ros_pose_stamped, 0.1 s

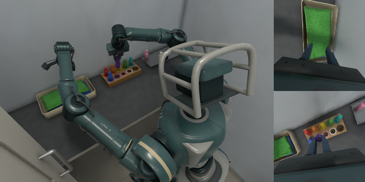R 564 -102 181, 35 -14 -93, -40 -92 -1, 18. L 647 189 155, 23 14 -96, 91 -39 16, 44. Base. Camera -73 391 781, 47 -47 -75, -72 -69 -2
right_pose: {position: {x: 0.5644, y: -0.1015, z: 0.1808}, orientation: {x: 0.960, y: -0.202, z: 0.188, w: 0.035}}
right_gripper: {position: 0.0178}
left_pose: {position: {x: 0.6472, y: 0.1893, z: 0.1546}, orientation: {x: 0.821, y: 0.553, z: 0.138, w: 0.006}}
left_gripper: {position: 0.0442}
base: {forward: 0.0000, left: 0.0000, turn_left: 0.000}

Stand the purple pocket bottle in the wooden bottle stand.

right_pose: {position: {x: 0.5683, y: -0.0869, z: 0.1568}, orientation: {x: 0.960, y: -0.202, z: 0.189, w: 0.034}}
right_gripper: {position: 0.0121}
left_pose: {position: {x: 0.6473, y: 0.1891, z: 0.1545}, orientation: {x: 0.821, y: 0.553, z: 0.138, w: 0.005}}
